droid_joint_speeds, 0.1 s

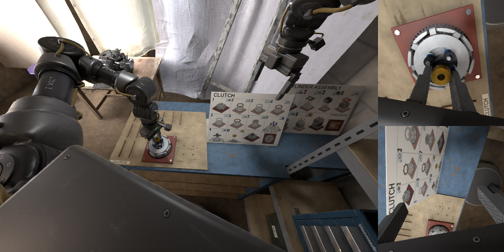R joints 134 -5 -139 73 -49 56 -145, 590 -66 403, 0 0 -100, -71 -70 0, 110. L joints 98 51 -119 134 -70 -12 -108, 368 324 121, 0 0 -100, -99 13 0, 29. Torso joints 783. Base. Head 24 52. Camera 118 31 672, 56 25 -79, 41 -91 0

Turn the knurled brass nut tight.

[0.01, 0.00, 0.00, 0.00, 0.00, 0.00, 0.00, 0.00, -0.05, 0.08, 0.09, 0.01, -0.05, 0.00, -2.16, 1.00, -0.002, 0.000, 0.000, 0.00, 0.00, 0.00]
